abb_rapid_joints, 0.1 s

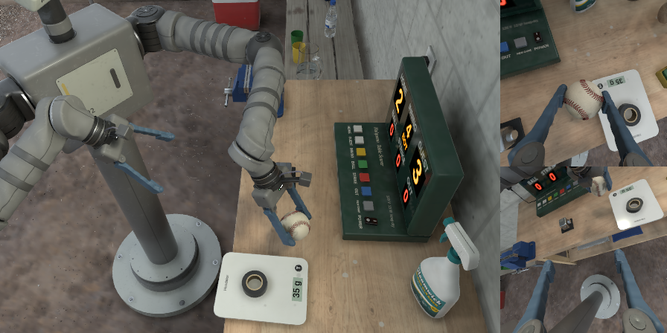R joints 82 43 -61 140 108 -95 -86, 400 -25 1120, 35 53 -77, 57 -78 -28, 124. L joints 92 23 -94 80 -141 94 45, 705 114 989, 44 10 -89, 21 -98 0, 69. Camera 1023 -298 1843, -48 43 -77, 72 69 -6
T_ROB_R: MoveAbsJ [82.2,42.5,-60.7,139.8,107.9,-94.9,-85.7], vmax, fine, tool0;
T_ROB_R: g_MoveTo 124.0;
T_ROB_L: MoveAbsJ [92.0,22.7,-93.9,80.3,-141.5,93.9,44.7], vmax, fine, tool0;
T_ROB_L: g_MoveTo 69.1;

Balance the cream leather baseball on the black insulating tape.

T_ROB_R: MoveAbsJ [82.2,42.6,-60.6,139.9,107.9,-94.9,-85.8], vmax, fine, tool0;
T_ROB_L: MoveAbsJ [91.3,15.5,-93.0,76.3,-140.3,90.6,40.8], vmax, fine, tool0;
T_ROB_L: g_MoveTo 56.5;
